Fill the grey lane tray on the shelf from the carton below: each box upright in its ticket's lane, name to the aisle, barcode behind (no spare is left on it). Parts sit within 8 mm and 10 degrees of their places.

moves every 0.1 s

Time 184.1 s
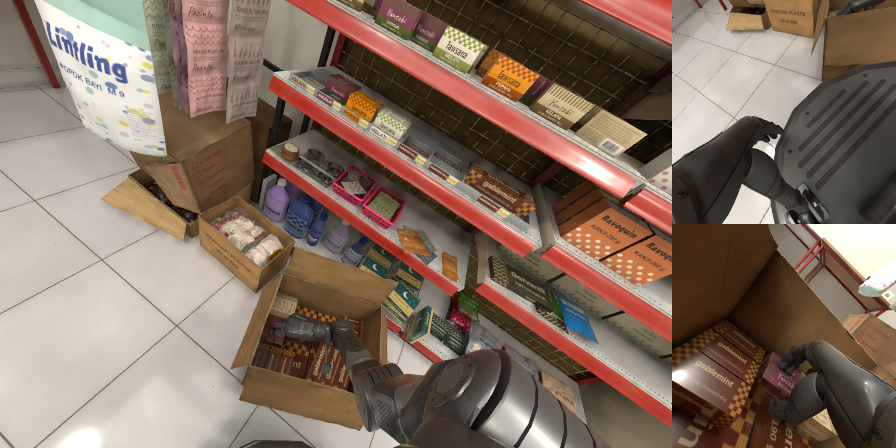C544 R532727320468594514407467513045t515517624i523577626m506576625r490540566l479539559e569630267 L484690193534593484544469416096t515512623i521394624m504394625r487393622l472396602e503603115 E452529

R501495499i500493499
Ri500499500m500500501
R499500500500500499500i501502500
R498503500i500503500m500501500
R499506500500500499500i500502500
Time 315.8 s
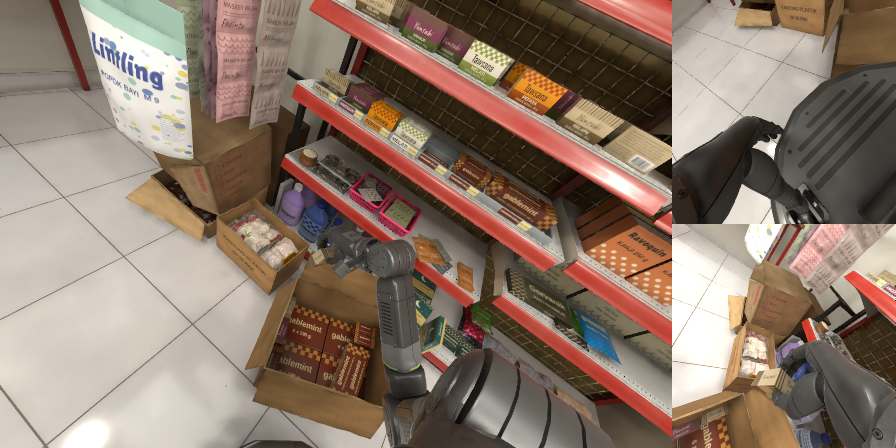C544 R538631344493599513451485586023t515530623i524568625m506568625r490543556l478542551e582628257 L484690193534593484544469415096t515512623i521394624m504394625r487393622l472396602e503603115 E452529

R498479502498507501500
R499490501
Re496501503
hold
R499498499
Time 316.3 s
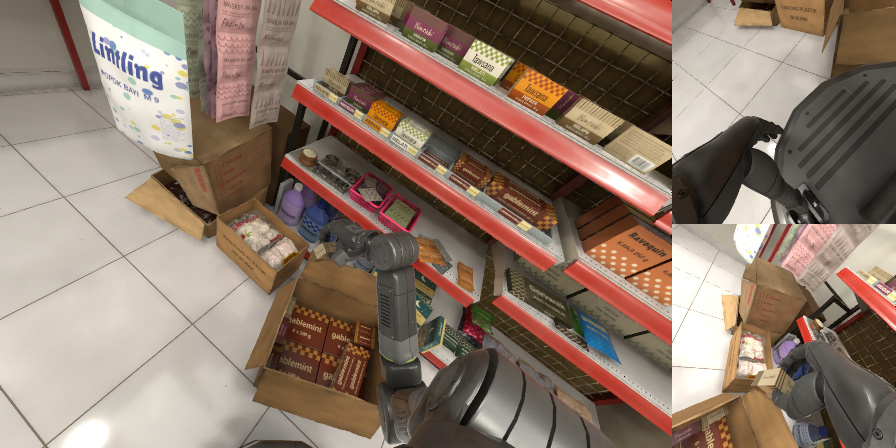C544 R538627345494599512454486588023t515530623i524568625m506568625r490543556l478542551e579628262 L484690193534593484544469415096t515512623i521394624m504394625r487393622l472396602e503603115 E452529

R500498499
hold
hold
B502502499
B508508496
B518517492
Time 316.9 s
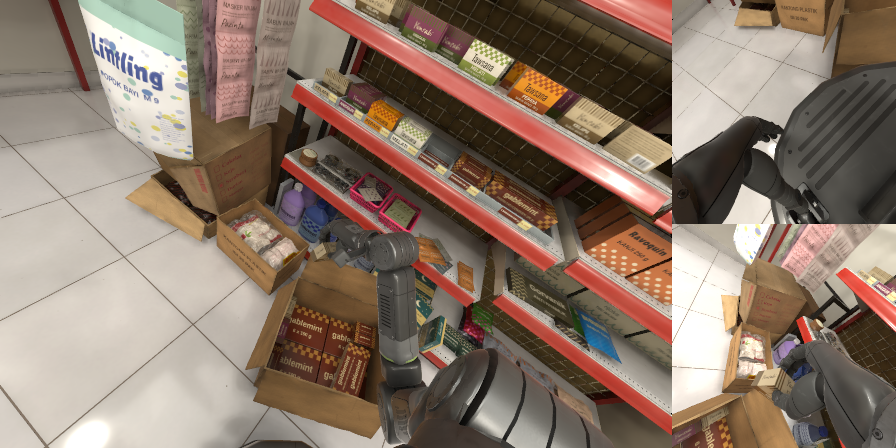C544 R538627345493599512454486588023t515530623i524568625m506568625r490543556l478542551e578629262 L483690193533593484544470415096t515512623i521394624m504394625r487393622l472396602e502603115 E452529

B527527488
B535534485
B541540481
B545543479
B548546478
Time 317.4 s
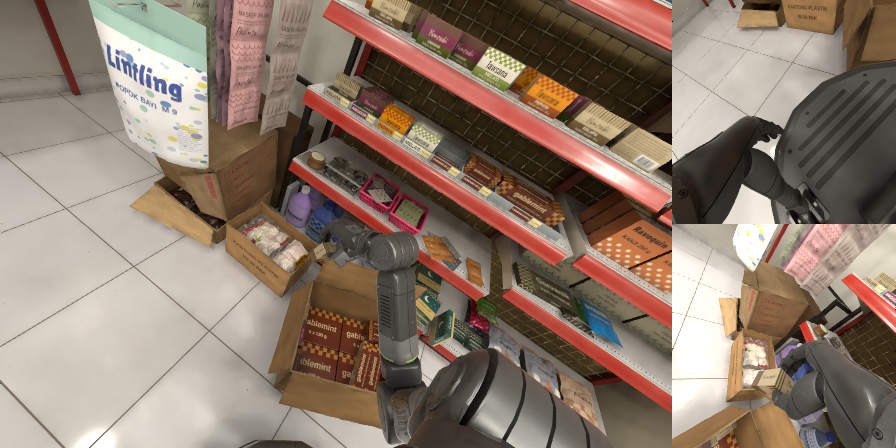C544 R538627345494599512454486588023t515530623i524568625m506568625r490543556l478542551e579629262 L484690193534593484544470415096t515512623i521394624m504394625r487393622l472396602e503603115 E452529

R499499500 B548546478
B547545479
B542541481
B537536483
B529528486
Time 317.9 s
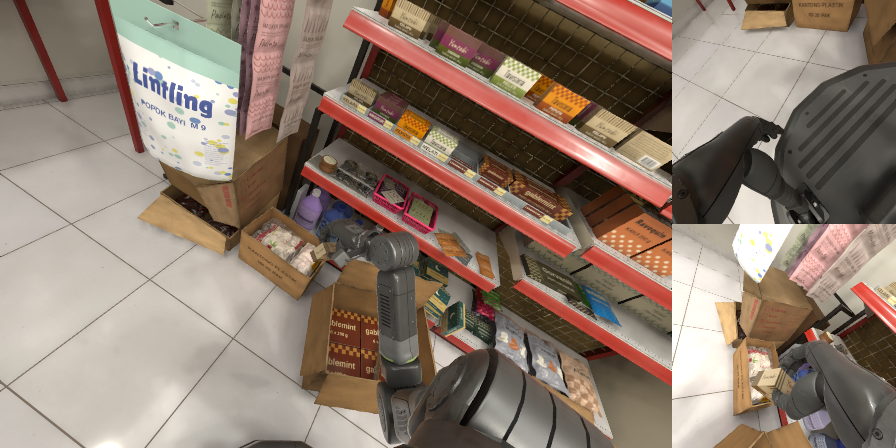C544 R538627345494599512454486588023t515530623i524568625m506568625r490543556l478542551e578628261 L484690193534593484544469415096t515512623i521394624m504394625r487393622l472396602e501603115 E452529

B521520491
B511511495
B507504497
B512502496
B524503492
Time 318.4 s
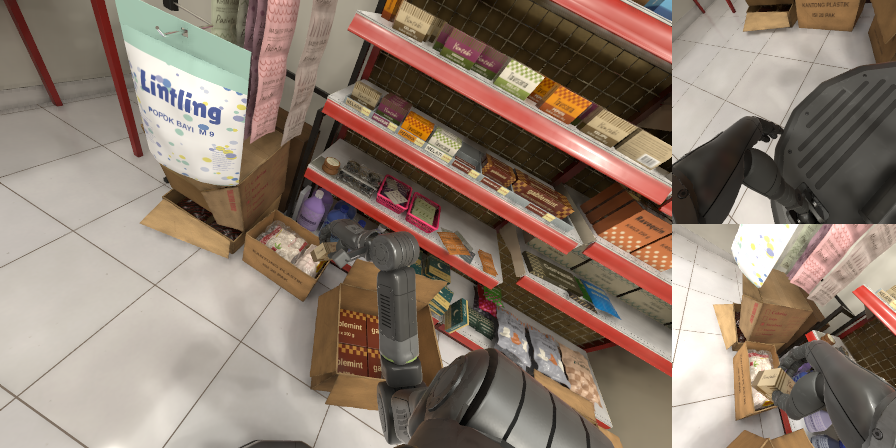C544 R538627345493599513454486588023t515530623i524568625m506568625r490543556l478542551e578629262 L483690193534593484544470415096t515512623i521394624m504394625r487393622l472396602e503603115 E452529

B537505487
B549506483
B557507480
B562508478
B565509478
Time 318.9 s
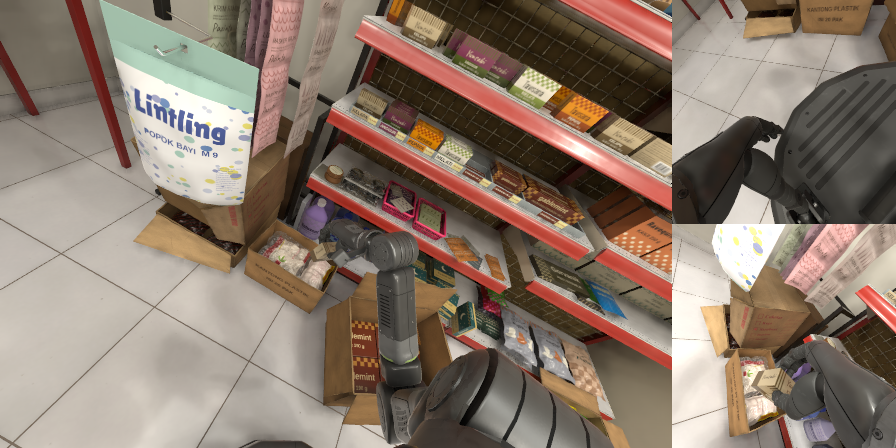C544 R538627345494599512454486588023t515530623i524568625m506568625r490543556l478542551e579628262 L484690193534593484544469415096t515512623i521394624m504394625r487393622l472396602e503603115 E452529

B565508478
B562508478
B556507480
B547506483
B537505487
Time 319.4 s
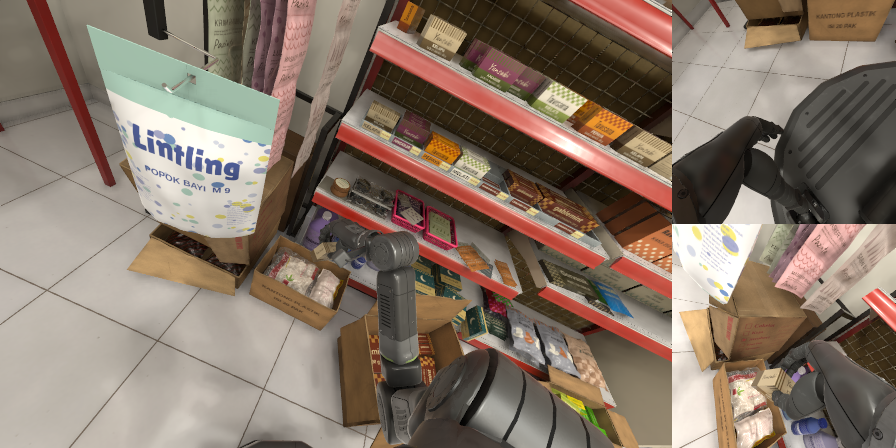C544 R538627344494599512454486588023t515530623i524568625m506568625r490543556l478542551e580628261 L484690193534593484544469415096t515512623i521394624m504394625r487393622l472396602e504603115 E452529

B524503492
B511501496
hold
hold
hold
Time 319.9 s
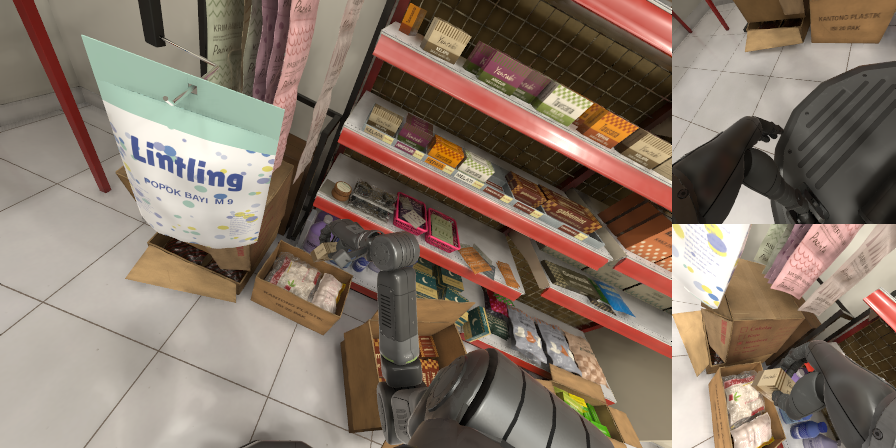C544 R538627345494599513454486588023t515530623i524568625m506568625r490543556l478542551e579628262 L484690193534593484544470415096t515512623i521394624m504394625r487393622l472396602e503603115 E452529

hold
hold
hold
hold
R501494502501501500500
R503488506502502499500t504535484m499479490
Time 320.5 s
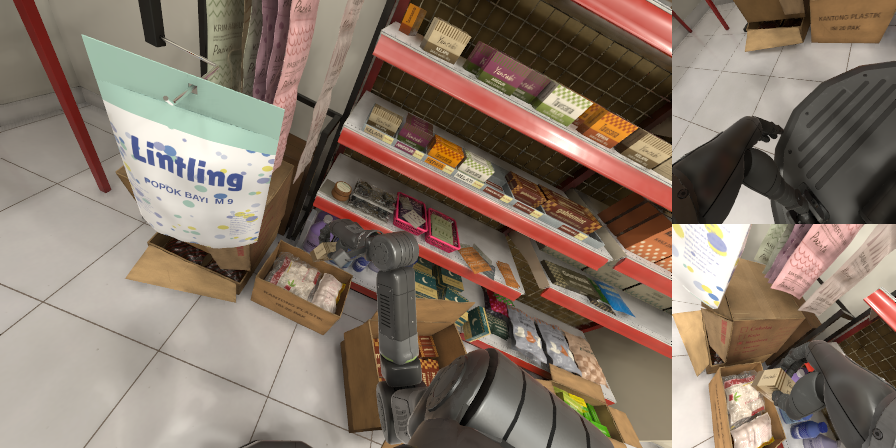C544 R538627345494599512454486588023t515530623i524568625m506568625r490543556l478542551e579628262 L484690193534593484544469415096t515512623i521394624m504394625r487393622l472396602e503603115 E452529

R506479513505504497500
R509471520509506496500
R512463529513509496500
R514458535516512495500
R515454536517514495500
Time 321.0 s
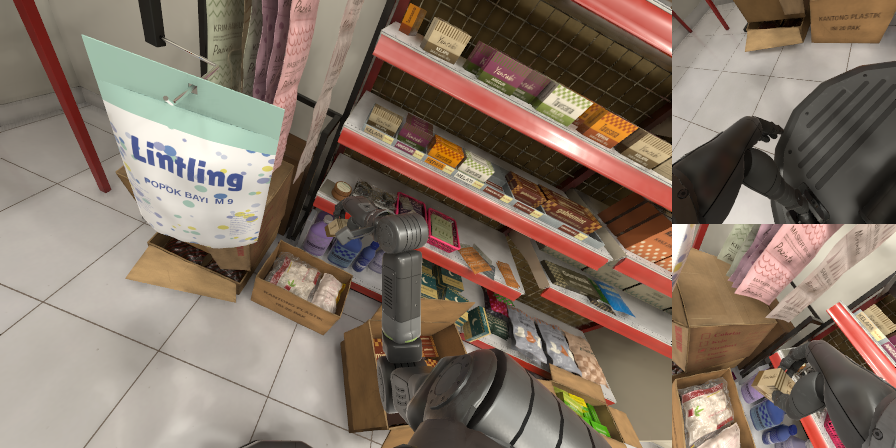C544 R543612358503595530465473590023t515530623i524568625m506568625r490543556l478542551e579626274 L484690193534593484544469415096t515512623i521394624m504394625r487393622l472396602e503603115 E452529

R515450534517516496500
R516446530516518496500
R516444526514520495500
R516442522512521495500
R515441517510521494500
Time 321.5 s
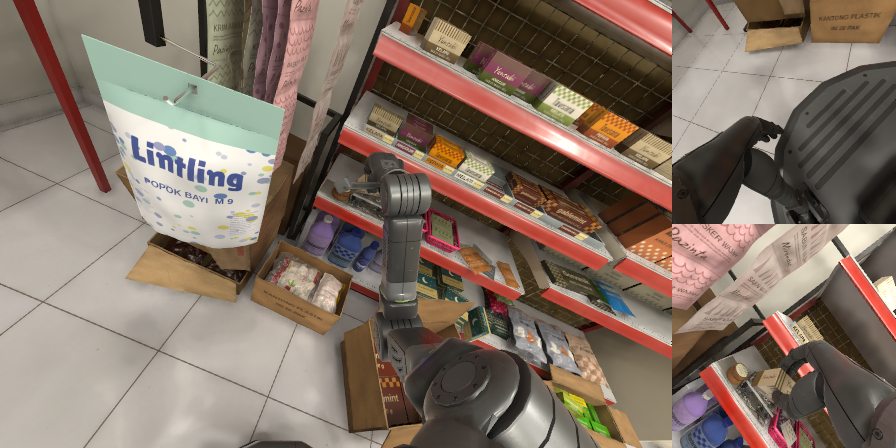C544 R553584374523584549491452587023t515530623i524568625m506568625r490543556l478542551e575617294 L484690193534593484544469416096t515512623i521394624m504394625r487393622l472396602e503603115 E452529

R514440514508521493500
R512443512507520492500
R510452511506517493500
R508463510505513494500
R506476509503509495500
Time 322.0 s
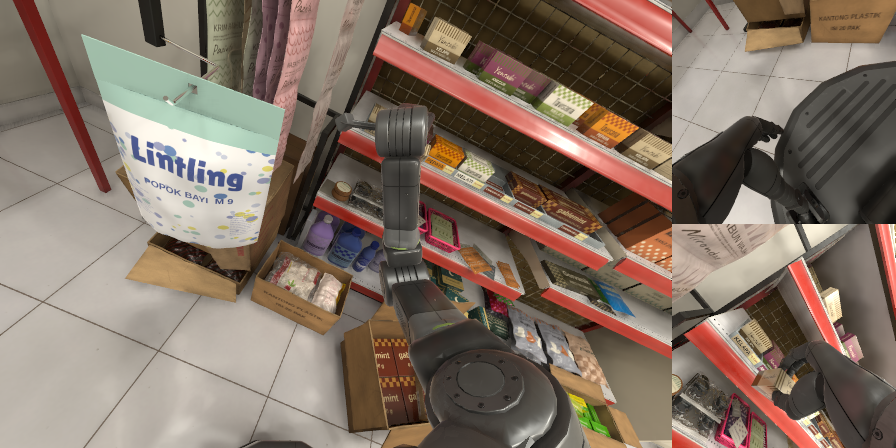C544 R560558381549574546513442580023t515530623i524568625m506568625r490543556l478542551e572599314 L484690193534593484544469415096t515512623i521394624m504394625r487393622l472396602e503603115 E452529

R504486507502505497500
hold
R500497500501500499500
hold
hold
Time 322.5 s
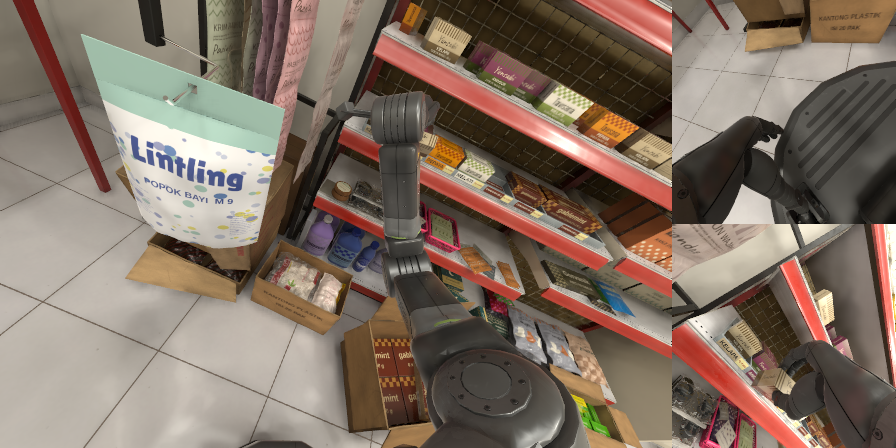C544 R561555383553571545514440578023t515530623i524568625m506568625r490543556l478542551e572596316 L484690193534593484544469415096t515512623i521394624m504394625r487393622l472396602e503603115 E452529

hold
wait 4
R490499507500501501500
R479499517
R471499524
R470499526
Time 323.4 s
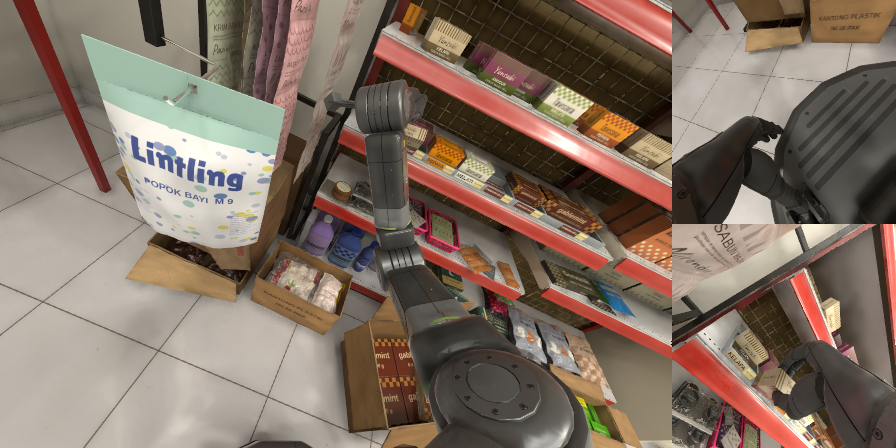C544 R554555389553572544516440579023t515530623i524568625m506568625r490543556l478542551e565594319 L484690193534593484544469415096t515512623i521394624m504394625r487393622l472396602e503603114 E452529

R474499527
R482499528
R493499528
R501500527
R505500523
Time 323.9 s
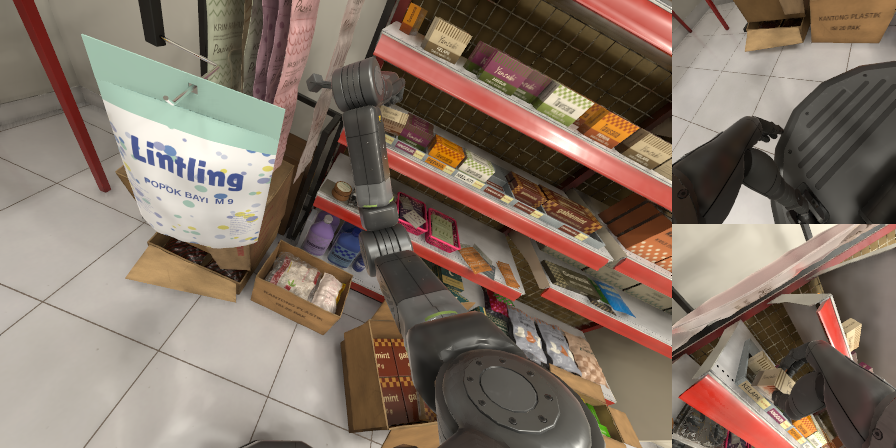C544 R546556404553572544516440579023t515530623i524568625m506568625r490543556l478542551e557589323 L484690193534593484544469415096t515512623i521394624m504394625r487393622l472396602e503603114 E452529

R506500519500500501500t503535484i497479492
R505501515492500503500
R503502512484501504500
R499500507487501503500
R495500502495500502500
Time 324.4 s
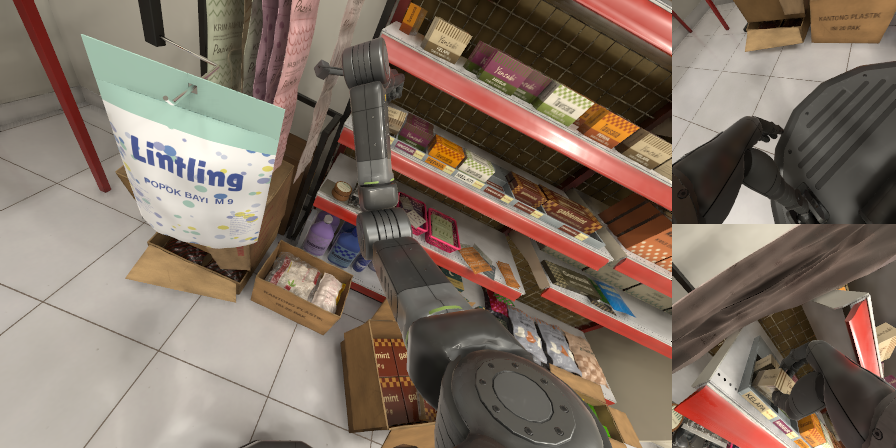C544 R548558412550580532519454587023t515529623i522568625m506567625r490543556l478542551e551582326 L484690192534593484544469415096t515512623i521394624m504394625r487393622l472396602e503603114 E452529

R498502502498500504500
R503503504497500507500
R507503506498500508500
R508502508500500507500
R508501511502500504500
